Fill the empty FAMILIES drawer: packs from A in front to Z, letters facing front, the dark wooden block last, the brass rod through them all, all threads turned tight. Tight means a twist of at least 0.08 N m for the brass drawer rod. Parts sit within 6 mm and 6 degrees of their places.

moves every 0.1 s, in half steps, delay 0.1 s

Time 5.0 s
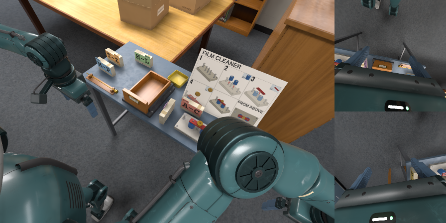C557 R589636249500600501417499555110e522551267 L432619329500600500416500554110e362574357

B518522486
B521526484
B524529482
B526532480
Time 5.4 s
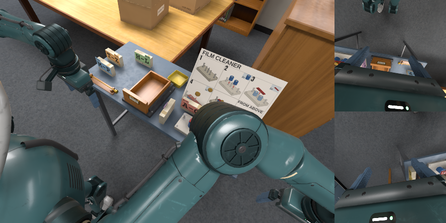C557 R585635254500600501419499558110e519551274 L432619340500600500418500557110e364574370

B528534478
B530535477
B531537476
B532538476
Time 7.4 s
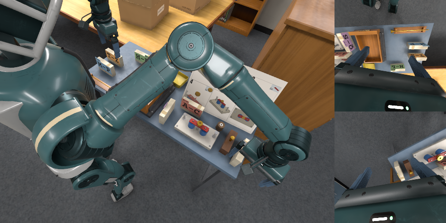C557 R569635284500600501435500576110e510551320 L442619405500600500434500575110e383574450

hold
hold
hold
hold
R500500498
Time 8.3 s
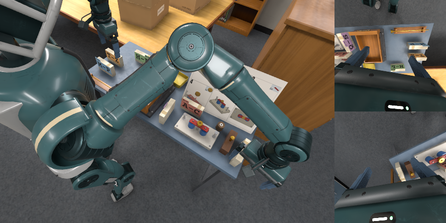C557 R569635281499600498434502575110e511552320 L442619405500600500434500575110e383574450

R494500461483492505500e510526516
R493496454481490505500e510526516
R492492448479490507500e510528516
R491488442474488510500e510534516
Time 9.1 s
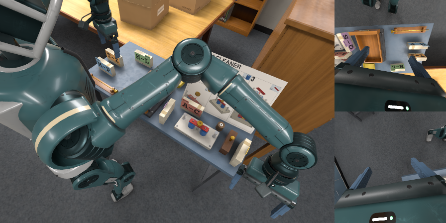C557 R565631259490592463421516560110e514564326 L442619405500600500434500575110e383574450

R489452440460482522500e507558523
R490442446458480524500e507562521
R491434454455480528500e503570523
R493426467455480532500e499574522
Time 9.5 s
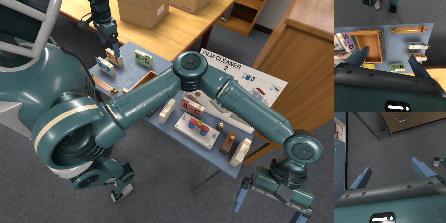C557 R563620246483575436411517543110e516576331 L442619405500600500434500575110e383574450

R497418479452480533500e500578516
R501414496450480537500e495580517
R506412515449482541500e490588513
R509410536447482542500e486586512
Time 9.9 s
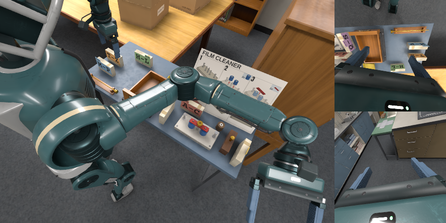C557 R563602243479543412403504525110e515592335 L442619405500600500434500575110e383574450

R512414554445484544500e478594509
R514422579444486546500e475596504
R515430603442490546500e468596499
R513446623440492547500e462596496
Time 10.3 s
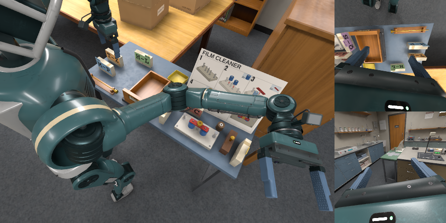C557 R565584256483499401404479517110e511611337 L442619405500600500434500575110e383574450

R510464643440492547500e455598493
R506484661438494545500e447596488
R497504678437496543500e442592483
R494522695433490540500e437588478
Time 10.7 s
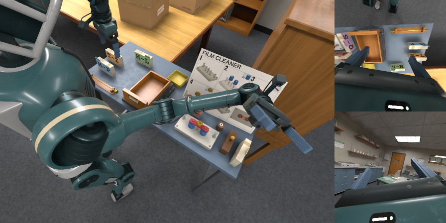C557 R567577287497453412414457526110e502631336 L442619405500600500434500575110e383574450

R501534717428476534500e437578476
R511540744423454527500e443560479
R514548779415436525500e455548479
R496554789403434515500e476538470
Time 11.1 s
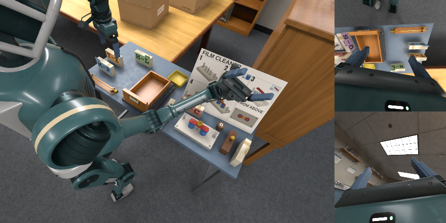C557 R569585336529418451417453531110e488647332 L442619405500600500434500575110e383574450

R477550733400456495500e507528457
R473542650407482474500e531516446
R478538588417498461500e541508442
R486548565420504457500e546504440
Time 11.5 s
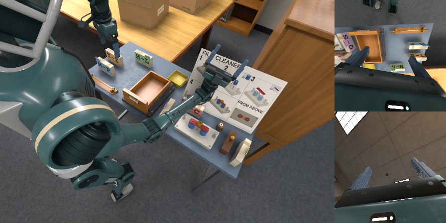C557 R565594379528407522408480534110e488653324 L442619405500600500434500575110e383574450

R494564554421506460500e546500440
R506584543421508462500e544496440
R516602529423508464500e544494440
R526616514422508466500e541492442
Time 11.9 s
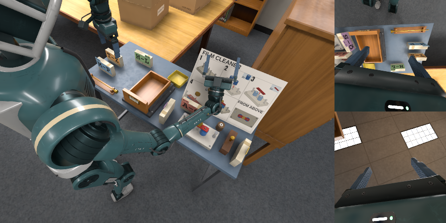C557 R564610390507429570411528537110e496653312 L442619405500600500434500575110e383574450

R535624499422510468500e537488441
R536624487422508468500e537482445
R527614484422500470500e538474451
R493580503425484474500e544464466
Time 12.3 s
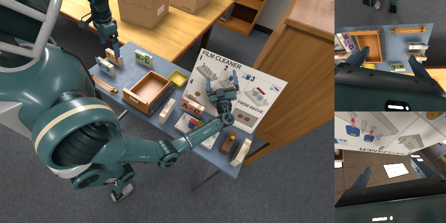C557 R571635390500477597423563515110e504651300 L442619405500600500434500575110e383574450

R448532535438468480500
R415498554449460488500
R403486552453460493500
R407492536452464495500e536448518
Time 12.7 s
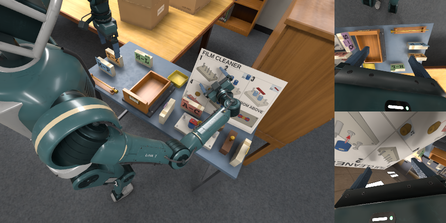C557 R558641398477521595434569469110e513642298 L442619405500600500434500575110e383574450

R418502520453470493500e532448515
R432510506453476491500e528450514
R444514495451482488500e524452514
R456520485451488488500e523454512
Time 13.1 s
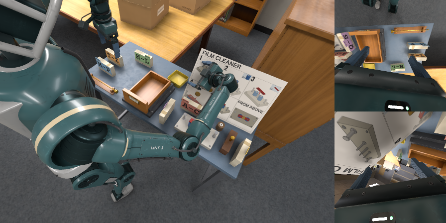C557 R542642402461553575447555435110e520632301 L442619405500600500434500575110e383574450

R467522477451492487500e519454509
R478522470454496485500e517456507
R487520468458500483500e515460506
R495520465460504482500e514462504
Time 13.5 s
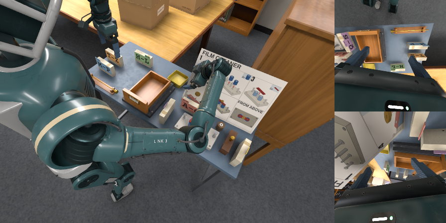C557 R535647397465579550455533417110e524622303 L442619405500600500434500575110e383574450

R504516462462506482500e512464504
R508514461464506482500e512462504
R510510463468508483500e510466503
R512508463472508484500e508470501
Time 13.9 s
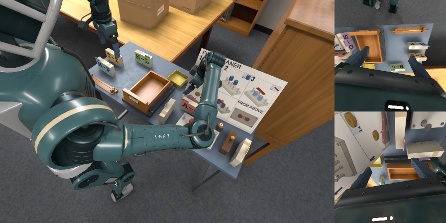C557 R535650389478593528454515412110e527614303 L442619405500600500434500575110e383574450

R514506464474510484500e506474501
R515504466476510484500e506474503
R515502470480508485500e504480499
R512502474484506487500e504482501
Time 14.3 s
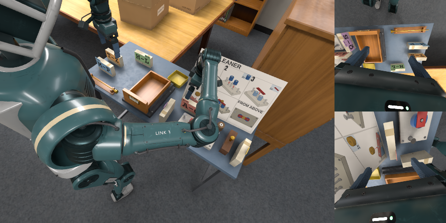C557 R538652382490599511449505414110e528608303 L442619405500600500434500575110e383574450

R512500477485506490500e502484498
R509500481489506492500e502490500
R508500487491504493500e502490502
R505500491495504495500
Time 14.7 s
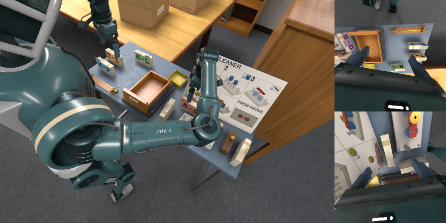C557 R540652377497600502445500416110e529605303 L442619405500600500434500575110e383574450

R503498494496502497500
hold
hold
hold
R500502500500486500460 L507506519
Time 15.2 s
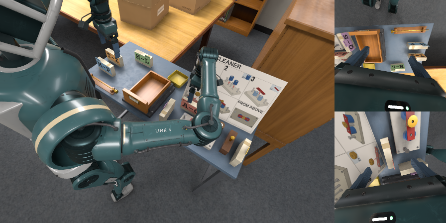C557 R541652376499600500444499417110e529604303 L442619405500600500434500575110e383574450

R500504500500472500460 L518512543
R500508502500456500460 L530520569
R500510502500442502460 L537526589
R500510500500434502460 L541528599
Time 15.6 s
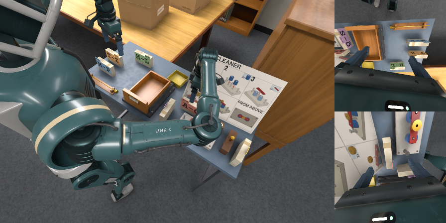C557 R541653377500600500461500408092e529604303 L445621413500600500434500575110e381577451

R500510500500434502465 L543530602e499516504
R500508500500434502500 L543530602
R500508500500434502500 L543528602
R500510500500434502500 L543528602
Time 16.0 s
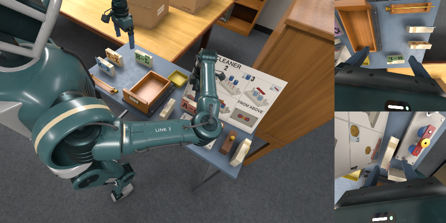C557 R541655377500600499509499400056e529604303 L454628434499600499434500575110e382581452

R500510500502434502500 L542528595
R500510500502434502500 L535522576
R500508498500434500500 L524514552
R500508498500434500500 L512508526
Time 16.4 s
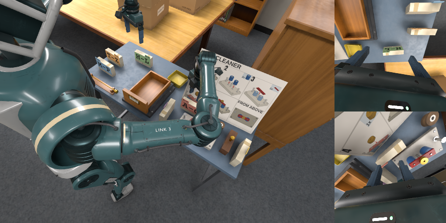C557 R541657377500600500554500416048e529604303 L462633454499600499434500575110e388584452

R500508500500434502500
R500510500500436502500
R500510500500434502500
R500510500500434502500
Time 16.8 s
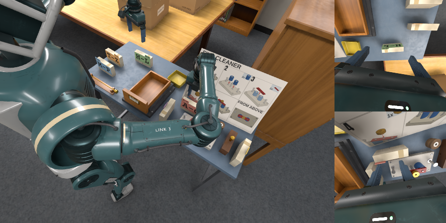C557 R541658377500600499587500451048e529605303 L463634457499600500434500575110e389585452

R500508500500434502500
R500508500502434502500
R500508500502434502500
R500510500500434502500
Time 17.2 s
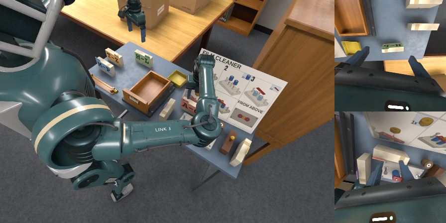C557 R541660377500600500600500498048e529605303 L463634457500600500434500575110e389585452

R500510500500434500500
R500510500500434500500
R500508498500434502500
R500508500500436502500
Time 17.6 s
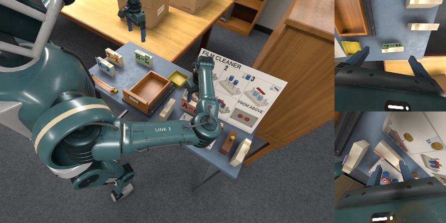C557 R541662377501600500589499545048e529605303 L463634457500600500434500575110e389585452

R500508500500438502500
R500508500500450502500
R500506500500466502500
R500502500500482500500
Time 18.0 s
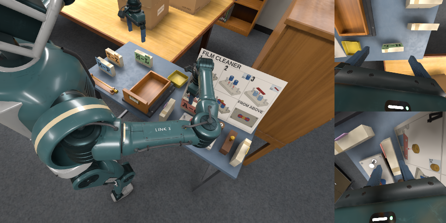C557 R541664377500600500562500578048e529605303 L463634457500600500434500575110e389585452

R500500500
hold
hold
R504516503500500500494
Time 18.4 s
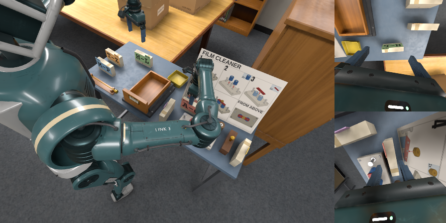C557 R541664377500600500555500583048e529605303 L463634457500600500434500575110e389585452

R509534505
R507548505500502500500
R504552503
R500548500500500500500
